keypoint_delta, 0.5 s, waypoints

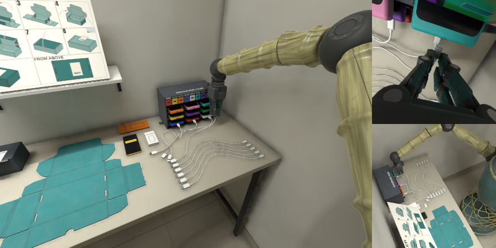R 156 443 768, 1 100 -2, 91 0 41, 11. Base. Camera 531, 0 56 83, 100 0 0

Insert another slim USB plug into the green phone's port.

R491500507509499504489499495
